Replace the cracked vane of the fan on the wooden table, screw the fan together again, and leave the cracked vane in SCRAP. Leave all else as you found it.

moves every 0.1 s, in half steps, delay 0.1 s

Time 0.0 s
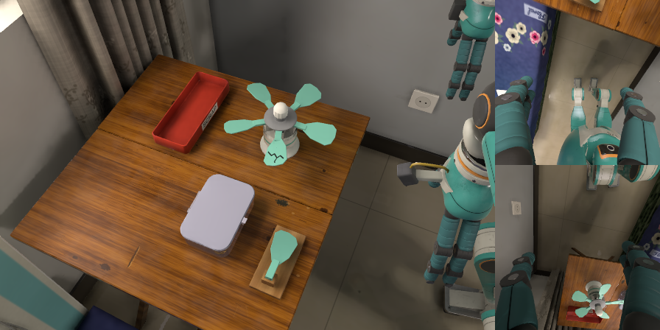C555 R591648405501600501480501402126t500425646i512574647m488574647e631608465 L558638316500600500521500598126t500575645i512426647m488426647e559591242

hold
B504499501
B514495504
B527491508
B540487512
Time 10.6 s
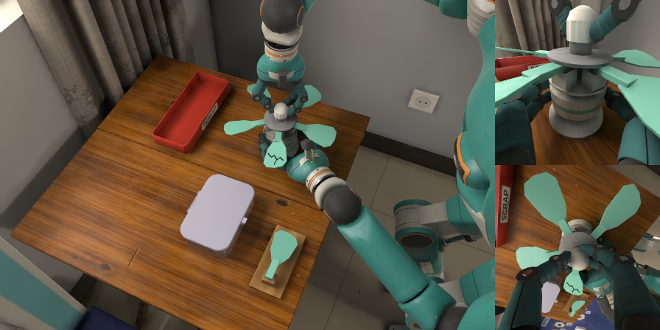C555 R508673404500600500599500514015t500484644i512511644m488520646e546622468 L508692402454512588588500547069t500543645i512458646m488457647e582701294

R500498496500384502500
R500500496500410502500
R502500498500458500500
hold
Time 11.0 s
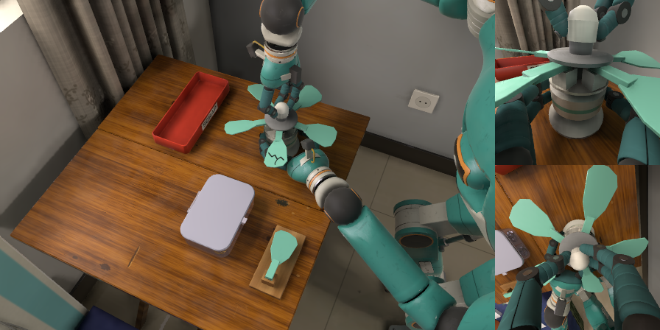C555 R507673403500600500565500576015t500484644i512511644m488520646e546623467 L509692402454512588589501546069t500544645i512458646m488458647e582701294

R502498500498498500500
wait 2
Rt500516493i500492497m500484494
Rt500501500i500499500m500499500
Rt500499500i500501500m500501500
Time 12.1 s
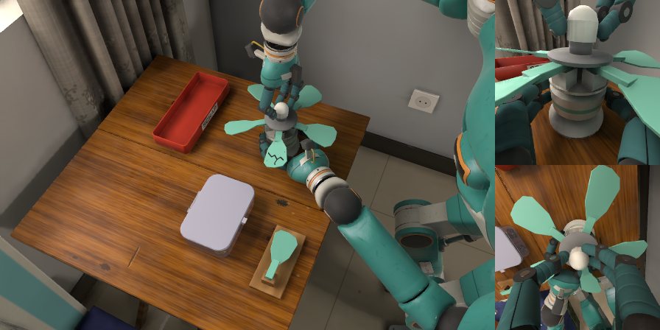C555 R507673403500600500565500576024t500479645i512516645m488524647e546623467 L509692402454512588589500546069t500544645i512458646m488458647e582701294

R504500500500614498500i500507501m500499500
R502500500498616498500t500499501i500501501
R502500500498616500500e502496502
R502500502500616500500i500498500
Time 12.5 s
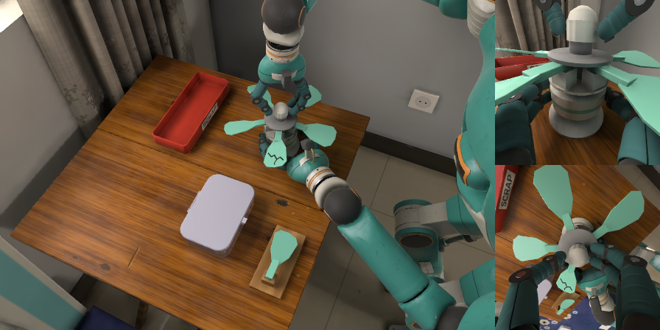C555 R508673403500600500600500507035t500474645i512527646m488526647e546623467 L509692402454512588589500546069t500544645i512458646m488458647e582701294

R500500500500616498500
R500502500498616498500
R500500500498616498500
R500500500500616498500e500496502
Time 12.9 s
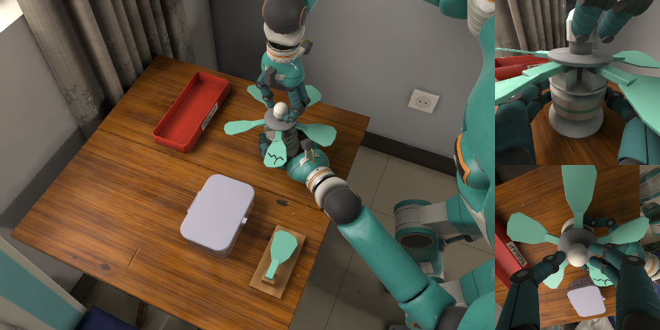C555 R509673403500600500569500428034t500474646i512525647m488525647e546623468 L509692402454512588589500547069t500544645i512458646m488458647e582701294

R500500500500616498500
R500500500500616500500
R500500500500616500500
R500500500498618498500
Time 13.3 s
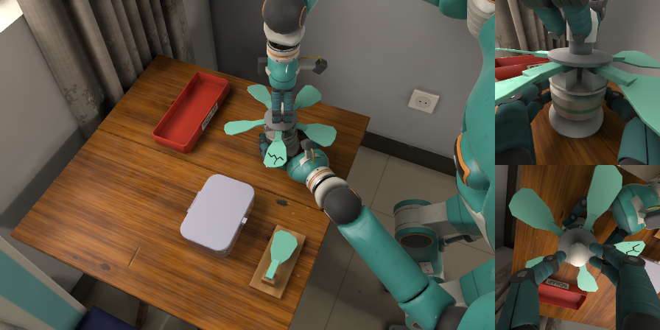C555 R508673403500600500488500401034t500474646i512525647m488525647e546622468 L509692402454512588589500547069t500544645i512458646m488458647e582701294

R500500500498618498500e502498502
R500500500500616498500
R498500500500616500500
R500500500500616500500
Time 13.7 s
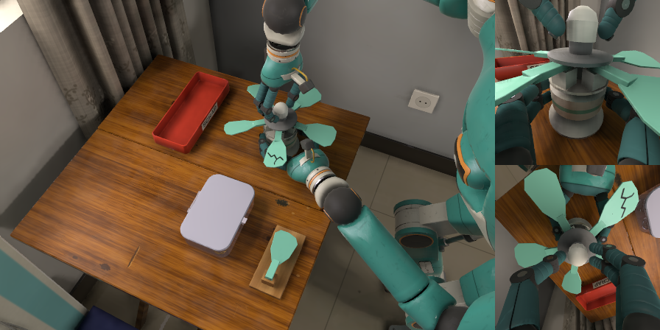C555 R509673403500600500415500447034t500474646i512525647m488525647e546622467 L509692402454512588589500547069t500544645i512458646m488458647e582701294

R500500500498616500500e500498500
R500500500498616498500
R500500500498616498500
R500500500500616498500
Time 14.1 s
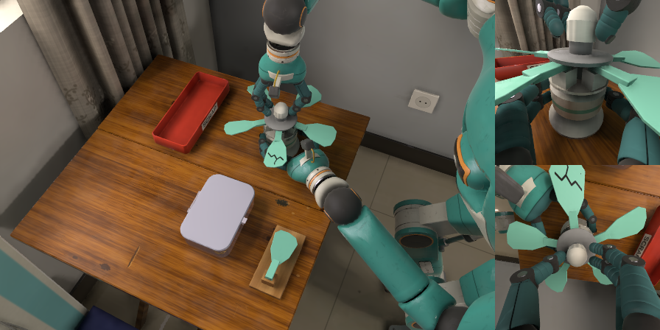C555 R508673403500600500405500531034t500474646i512525647m488525647e546623468 L509692402454512588589500547069t500544645i512458646m488458647e582701294

R500500500500616500500
R500500500500616500500e500496500
R500500500498616498500
R500500500498608498500
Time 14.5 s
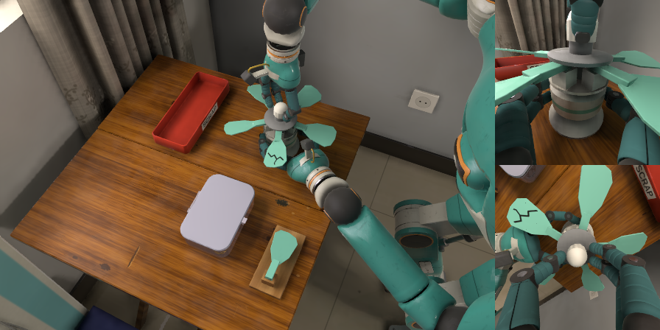C555 R508673403500600500464500593034t500474646i512525647m488525647e546623467 L509692402454512588589500547069t500544645i512458646m488458647e582701294

R500500500500568500500
hold
hold
R500500500500500500500
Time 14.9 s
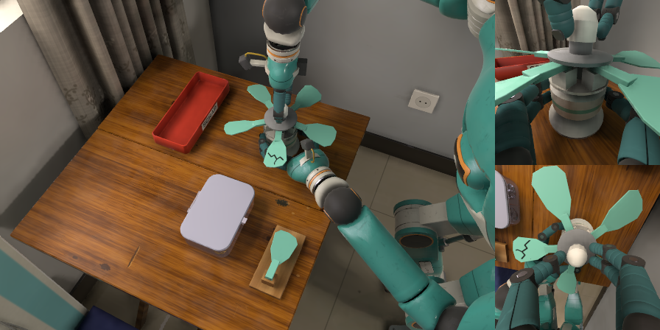C555 R508673403500600500515500599034t500474646i512525647m488525647e546623467 L509692402454512588589500547069t500544645i512458646m488458647e582701294

hold
Rt500505500i500496500m500496500
R500500498t500506500i500495500m500495500
R502500496i500495500m500495500
Rt500503499i500498500m500498500
R500500498500492500500t500510496i500494498m500493498
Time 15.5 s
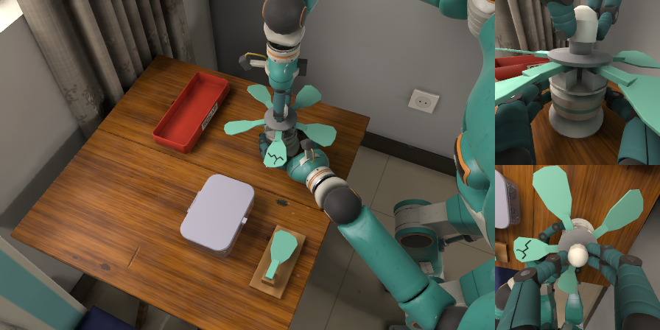C555 R508673403500600500515500599025t500479646i512521647m488521647e546623467 L509692402454512588589500547069t500544645i512458646m488458647e582701294

R500500500500452500500t500513495i500492497m500491497
R502500500500408500500i500492497e500494500
R502500502502388500500t500513495i500491497m500489496
R502498502502384502500
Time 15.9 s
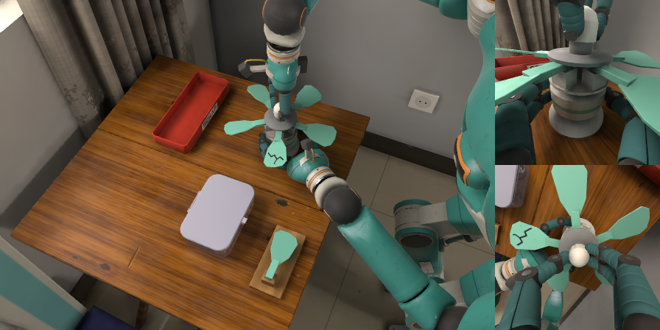C555 R509673402500600500479500598021t500482645i512519646m488520646e546623467 L509692402454512588589500547069t500544645i512458646m488458647e582701294

R502498502500382502500t500511496i500493498m500491497
R500498502500384500500t500508497i500495499m500493498
R500498502500384500500t500509497i500494499m500492498e502494504
R500500502500384502500t500508497m500493498
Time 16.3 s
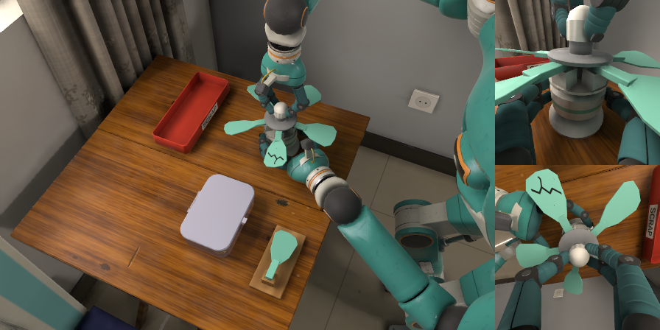C555 R509673403500600500411500546020t500482645i512519646m488520646e546623467 L509692402454512588588500547069t500544645i512458646m488458647e582701294

R500500502500384502500i500495498
R500500502500384500500
R498500502502384500500t500507498
R498498500502384502500i500495499m500493498e500494502
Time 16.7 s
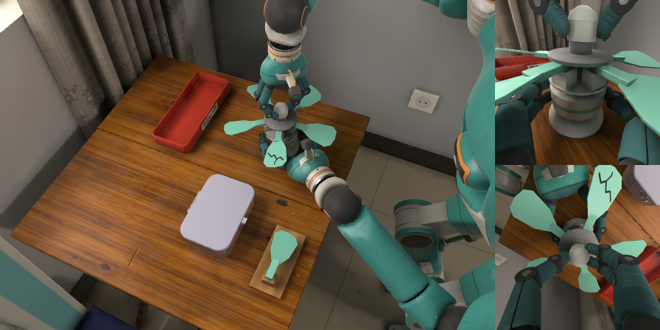C555 R509673403500600500408500461021t500482645i512519646m488520646e546623468 L509692402454512588588500547069t500544645i512458646m488458647e582701294

R498498500500384502500
R498500500500384500500
R498500500500382500500
R498500500500382502500e500496500
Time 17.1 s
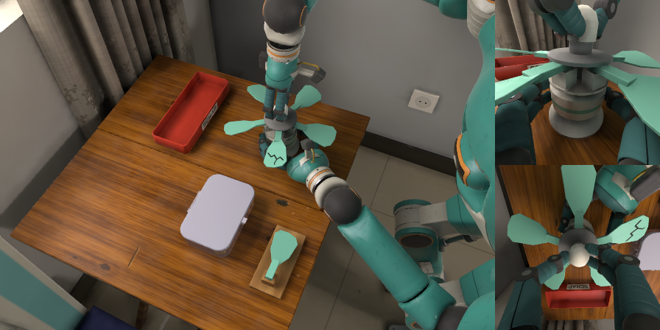C555 R509673403500600500472500404021t500481645i512519646m488520646e546623468 L509692402454512588588500547069t500544645i512458646m488458647e582701294

R498500500500384502500t500506498i500496499m500494498
R500500500500384502500i500497499m500495498
R500500498502384502500
R500500498502384502500
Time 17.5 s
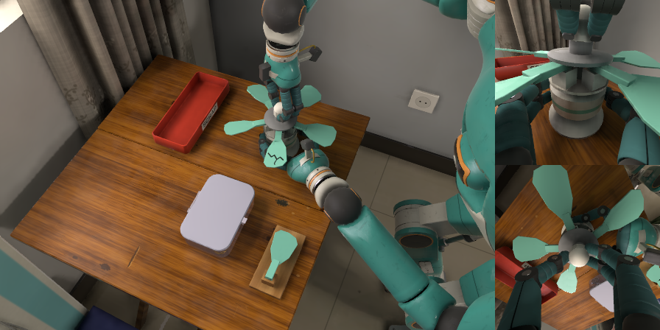C555 R508673403500600500556500417021t500481645i512519646m488520646e546622468 L509692402454512588588500547069t500544645i512458646m488458647e582702294

R500500498500384500500e500494500
R500500498500384500500i500496499
R500500498500382502500t500507498m500494499
R500500498500384502500
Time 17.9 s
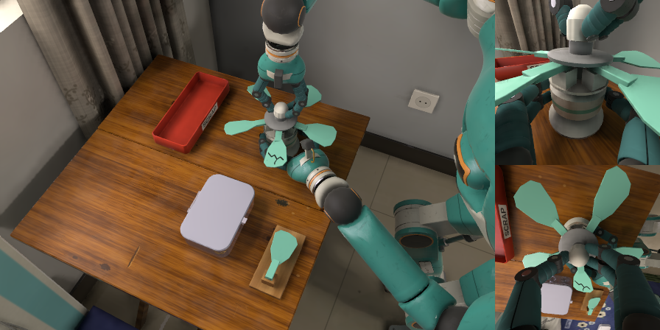C555 R508673403500600500600500491021t500481645i512519646m488520646e546622467 L509692402454512588588500547069t500544645i512458646m488458647e582701294

R502500498502384502500
R502500498502392502500m500494498e498494498
R500500500500432500500
R500500500500476500500t500505498i500497499m500495498
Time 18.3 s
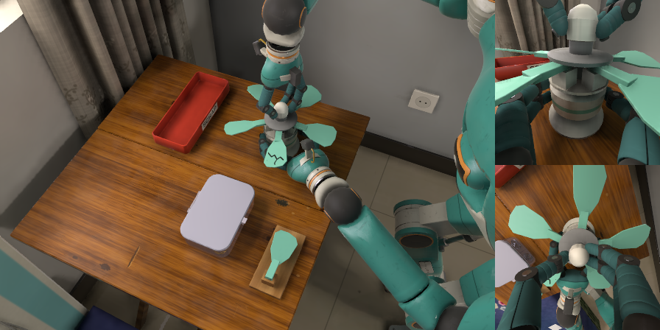C555 R508673403500600500572500570021t500481645i512519646m488520647e546622467 L509692402454512588588500547069t500544645i512458646m488458647e582701294

hold
hold
Rt500503500i500499500m500498500
R500500500500508500500t500501500i500500501m500500501
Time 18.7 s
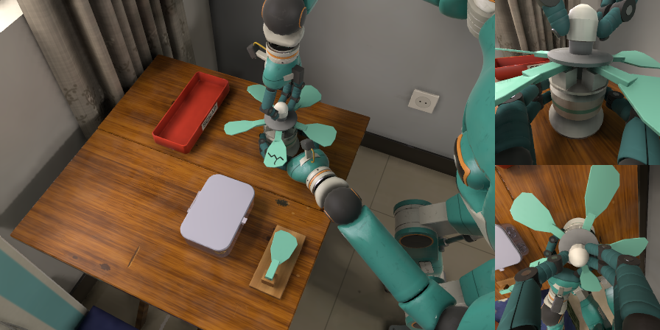C555 R508673403500600500564500577021t500481645i512519646m488520646e546622467 L509692402454512588588500547069t500544645i512458646m488458647e582701294

R500500502500548500500t500499500i500502500m500501500
R502500502498592498500t500497500i500503500m500502500
R502500502498612498500t500496499i500504499m500504499
R502500502500616498500i500504500
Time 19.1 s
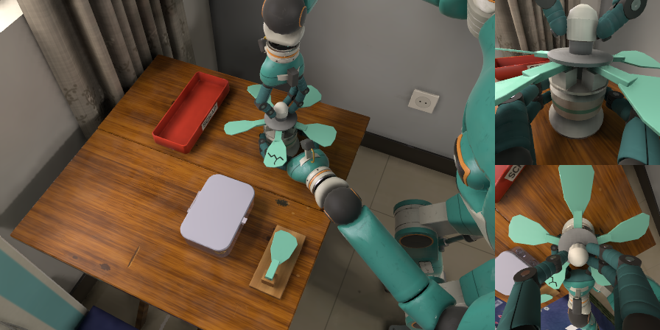C555 R508673403500600500592500540026t500478646i512521646m488522647e546622467 L509692402454512588589500547069t500544645i512458646m488458647e582701294

R500500502500618498500t500498500i500502500m500502500e500496500
R500500500500618500500t500498500i500501500
R500500500500616500500i500501500
R500500500500614498500
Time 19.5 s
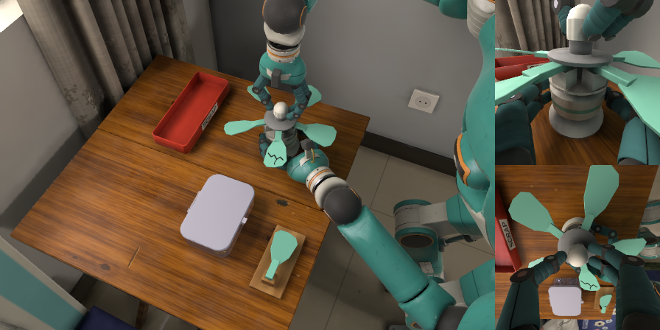C555 R509673403500600500589500454032t500475645i512524646m488524646e546622467 L509692402454512588589500547069t500544645i512458646m488458647e582701294

R500500500498616498500m500501500
R500500500498616500500e502496502
R500500500500616500500
R500500500500616498500
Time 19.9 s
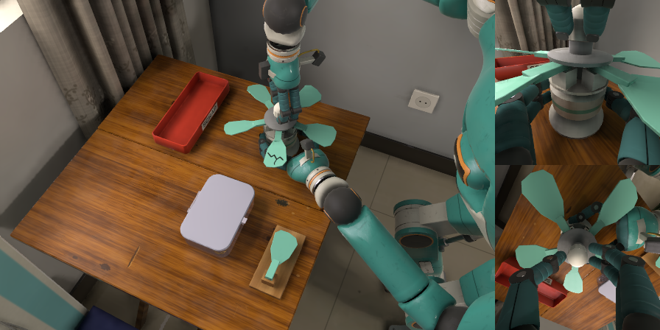C555 R509672403499600500521500402033t500474645i512524646m488525647e546622468 L509692402454512588589500547069t500544645i512458646m488458647e582701294

R500502500498616498500
R500500500498616498500
R500498500500616498500e500496502
R500500500500618498500
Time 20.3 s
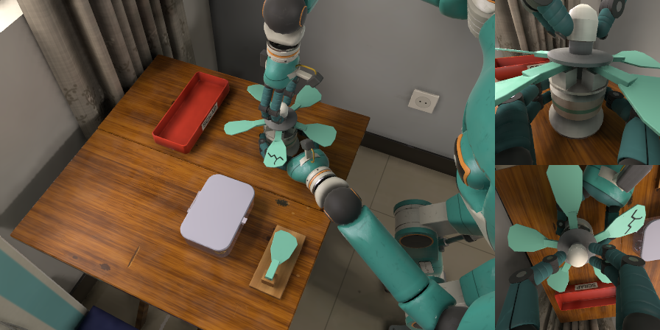C555 R509673403500600500438500422033t500474645i512524646m488525647e546623467 L509692402454512588589500547069t500544645i512458646m488458647e582701294

R500500500500618500500
R500500500500616500500
R500500500500614498500
R500500500498616498500e500496498
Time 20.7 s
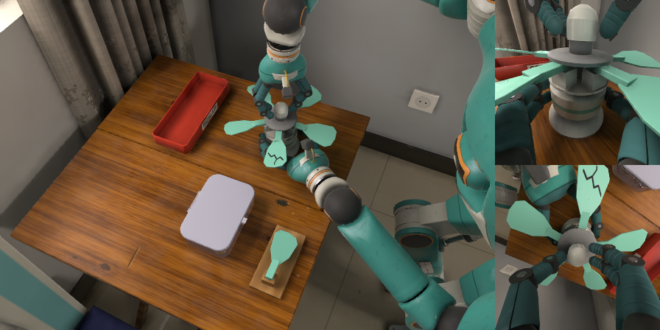C555 R509673403500600500400500499033t500474645i512524646m488525647e546623467 L509692402454512588589500547069t500544645i512458646m488458647e582701294

R500500500498616500500
R500500500500616500500
R500500500500616498500
R500500500500616498500e500498502
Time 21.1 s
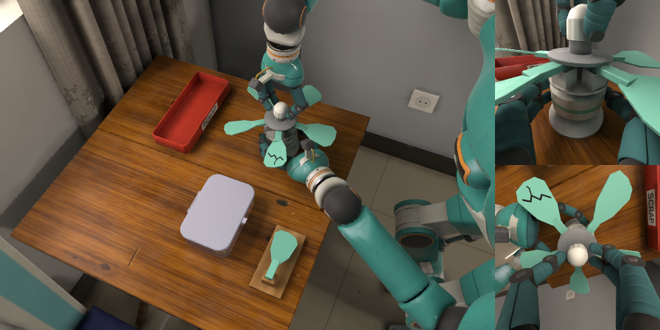C555 R509673403500600500435500576033t500474645i512524646m488525647e546623467 L509692402454512588589500547069t500544645i512458646m488458647e582701294

R500500500500616500500
R500500500500608500500
R500500500498568500500
R500500500500524500500
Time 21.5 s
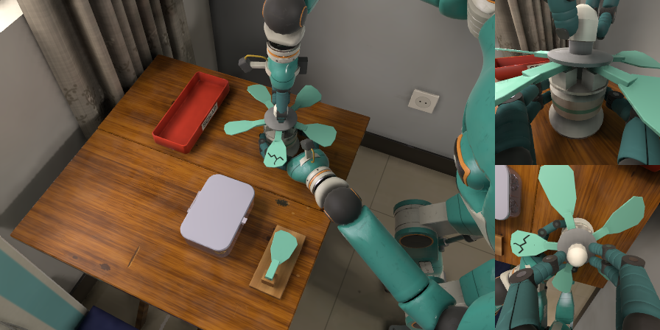C555 R509673403500600500511500599033t500474645i512524646m488525647e546623467 L509692402454512588589500547069t500544645i512458646m488458647e582701294

hold
hold
R498500496t500503500i500497500m500496500
Rt500504500i500496500m500495500
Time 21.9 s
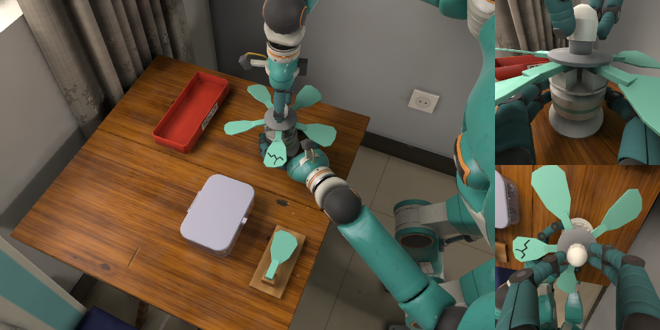C555 R509673403500600500515500599033t500474645i512524646m488525647e546623467 L509692402454512588589500547069t500544645i512458646m488458647e582701294

R500500496i500496500m500495500
R500500498500492500500t500504500i500496500m500496500
R500500500500452500500t500507498i500495499m500494498
R500498500500408500500t500517493i500487495m500486495
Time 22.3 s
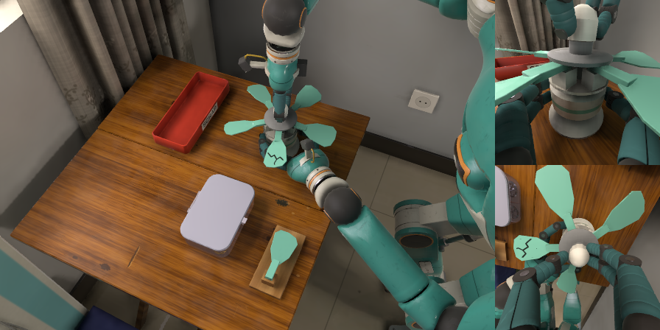C555 R508673402500600500508500600024t500479645i512520646m488520647e545623467 L509692402454512588589500547069t500544645i512458646m488458647e582701294

R502498500500388502500t500519492i500485494m500484494e502494502
R502498500500384502500t500511496i500491497m500490497
R500498502500384500500t500508497i500494498m500493497
R500498502500384500500
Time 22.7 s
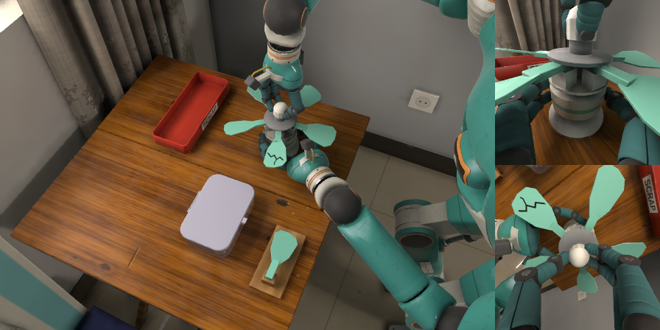C555 R509673403500600500431500573020t500482644i512518645m488519646e546623467 L509692402454512588588500547069t500544645i512458646m488458647e582701294

R500498502500384502500t500508497m500493498e502494504
R500498502500382502500
R500498502500382502500t500510496i500492498m500491497
R498498502500384500500i500493498m500492497
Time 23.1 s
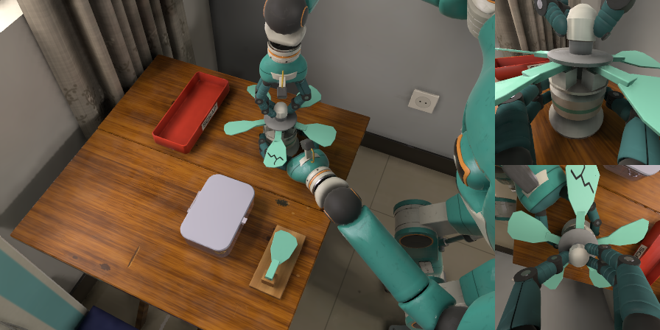C555 R509673403500600500400500492020t500481644i512518645m488519646e546622468 L509692402454512588588500547069t500544645i512458646m488458647e582701294

R498498500502384500500t500511496i500492498m500490497
R498498500502384502500e500494502
R498498500500384502500t500512496i500491497
R498498500500384502500t500514495i500490497m500489497
